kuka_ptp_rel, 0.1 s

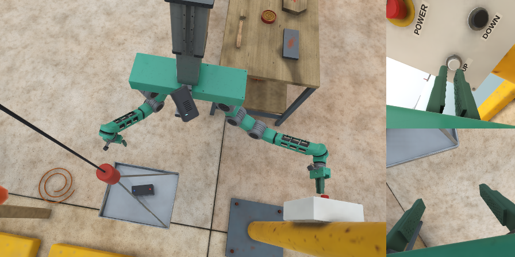R joints 36 -48 75 88 116 153 80, 277 -438 783, 0 0 -100, 0 -100 0, 104. L joints 71 29 31 52 108 -86 -119, 440 801 1061, 100 0 0, 0 -20 -98, 14. Torso joints 155. Base. Camera 693 95 2396, -36 -2 -93, -16 99 4

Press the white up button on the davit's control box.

L: PTP_REL {A1 0.01, A2 -0.03, A3 -0.04, A4 -0.02, A5 0.03, A6 0.01, A7 -0.10}
L: GRIP(0.0)
